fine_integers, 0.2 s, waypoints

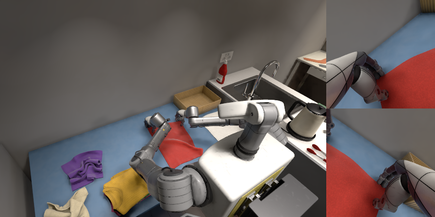R 692 -263 21, 3 -1 -100, 99 -13 3, 38, tips 14 24 134, 25 78 135, 7 78 135, -12 78 131. L 740 -43 21, 4 -1 -100, -100 6 -4, 38, tips 14 -24 134, 25 -77 135, 7 -78 136, -12 -79 132. Base. Camera -120 446 1081, 63 -42 -66, -52 -85 5
69176,-26347,2124,23436,20539,328,3808,1416,2370,13405,2492,7827,13531,680,7769,13497,-1172,7807,13101,73958,-4311,2121,-21402,22696,-445,3753,1416,-2389,13433,2460,-7747,13535,656,-7776,13555,-1177,-7885,13174,0,0,0

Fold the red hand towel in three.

69201,-26370,1993,23436,20540,326,3805,1401,2379,13405,2490,7830,13529,682,7763,13500,-1175,7800,13104,73922,-4279,2000,-21399,22698,-452,3746,1402,-2398,13432,2458,-7759,13533,658,-7771,13558,-1175,-7887,13171,8,2,-1
